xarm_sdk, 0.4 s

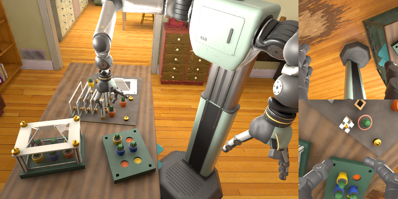R 502 -290 165, 0 0 -100, -100 6 0, 54, tips 0 -36 145, 23 102 129, 0 35 147, -23 102 130. L 448 383 377, -1 0 -100, 40 -92 0, 126, tips 0 76 145, 23 -74 147, 0 -74 147, -23 -74 147. Base. Camera 931 440 847, -56 -56 -61, -74 67 6
right.set_servo_cartesian([502.1, -289.6, 165.0, 180.0, 0.1, -93.7])
right.set_gripper_position(361)
right.move_thumb(0.0, -36.4, 144.6)
right.move_index(23.0, 102.4, 129.0)
right.move_middle(0.0, 34.8, 146.7)
right.move_ring(-23.0, 102.2, 129.5)
left.set_servo_cartesian([448.2, 382.6, 377.4, -179.8, 0.3, 23.8])
left.set_gripper_position(850)
left.move_thumb(0.0, 75.7, 144.9)
left.move_index(23.0, -74.1, 146.5)
left.move_middle(0.0, -74.1, 146.5)
left.move_ring(-23.0, -74.1, 146.5)
base.move(0.0, 0.0, 0.0)

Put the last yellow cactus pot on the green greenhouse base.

right.set_servo_cartesian([475.5, -381.6, 183.0, 179.6, 0.1, -101.7])
right.set_gripper_position(366)
right.move_thumb(0.0, -37.3, 144.6)
right.move_index(23.0, 102.5, 128.9)
right.move_middle(0.0, 35.3, 146.7)
right.move_ring(-23.0, 101.5, 129.5)
left.set_servo_cartesian([448.2, 382.2, 377.5, -179.8, 0.3, 23.8])
base.move(0.0, -0.1, 0.0)
